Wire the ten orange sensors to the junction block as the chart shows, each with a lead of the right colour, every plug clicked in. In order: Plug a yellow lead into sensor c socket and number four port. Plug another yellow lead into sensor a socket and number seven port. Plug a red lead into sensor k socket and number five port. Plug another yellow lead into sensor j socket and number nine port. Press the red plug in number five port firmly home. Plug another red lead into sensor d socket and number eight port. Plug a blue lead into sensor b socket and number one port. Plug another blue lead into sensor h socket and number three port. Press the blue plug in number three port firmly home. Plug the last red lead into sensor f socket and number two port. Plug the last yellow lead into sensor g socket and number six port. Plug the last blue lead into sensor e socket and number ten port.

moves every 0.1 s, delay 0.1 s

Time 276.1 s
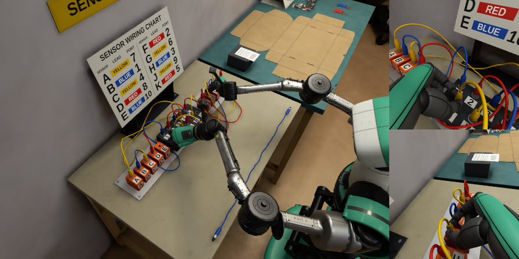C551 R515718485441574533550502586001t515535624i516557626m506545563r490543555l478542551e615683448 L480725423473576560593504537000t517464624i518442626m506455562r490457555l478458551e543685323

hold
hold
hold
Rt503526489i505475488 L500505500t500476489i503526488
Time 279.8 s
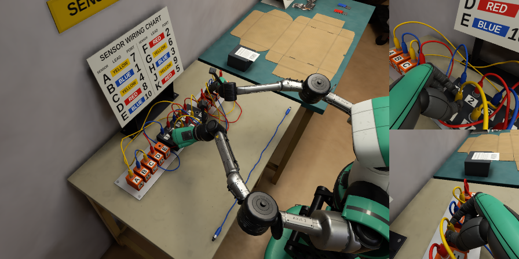C551 R515719485441574533551502586004t515533624i516560625m507544570r490541562l478540556e615683448 L480726423473576559593504537003t516466624i516440626m506455562r490457555l478458551e543685323

R501499500i499506500m500500502r500500502 L500499499t500505500i499495500m500500502r500501501l500501501
R506493497t500499500i500504501 L502493495t500507500i499495499m500503504r500501502
R512484494t500501500i500503501m500500502r500500502 L505486490t499504500i499497499m500501504r500501505l500501504e500492489
R518472491m500500502r500500502 L508477484m500501507r500501504l501501504e501486483
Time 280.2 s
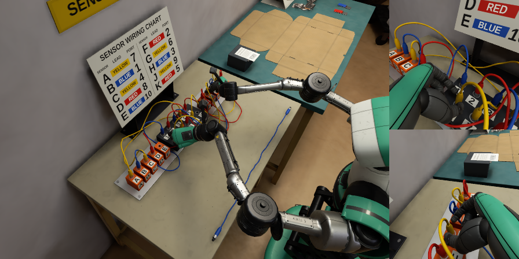C551 R517716484441574533551502586012t515528624i515567625m507544573r490541564l479539559e617681450 L481724422473576559593504537011t515472624i515435625m506457566r490458558l478459552e543684320

R521463489i500501500 L509469481t500499500r500501506l501501506
R521455489500499499500i499500500 L508460483m500499504r500501505
R520454491500498496500i500498500 L506456486499500500500m500500502r500501504l501501504
R521469494502494491500i500497500 L506455486496501500500m500500502r500500502l500500502e505481489
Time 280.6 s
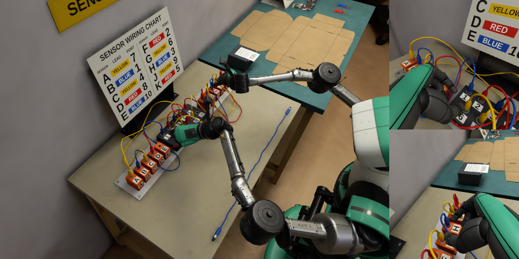C551 R525699479442575532549501587011t515529624i515567626m507544574r490541566l479539559e624672454 L484708415473576559593504537011t515471624i515435625m506456571r490460565l479461559e544678313

R523487497503491487500 L507459482493503500500m500500502l500500501
R524501499504489484500 L509474478489505500500m500500502r500500501
R524504499504489484500 L510492475486507501500
R523506499504489484500 L509503474484507501500
